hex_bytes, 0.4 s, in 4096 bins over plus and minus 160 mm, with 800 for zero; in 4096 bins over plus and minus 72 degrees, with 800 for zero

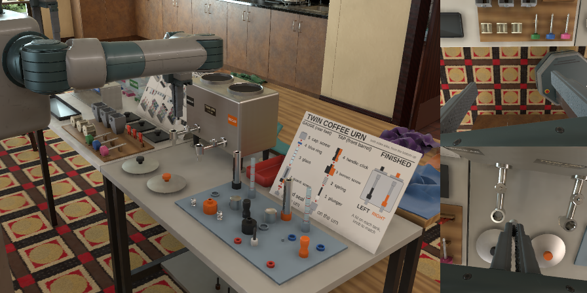R -150 593 1629, 0 100 -1, 59 0 -80, 7. L -650 359 1811, 0 100 0, 71 0 -71, 128. Base. Camera 790, 0 41 91, 100 -1 0

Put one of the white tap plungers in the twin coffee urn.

7F671E8C7800800800FFF800800800800800800000800800800
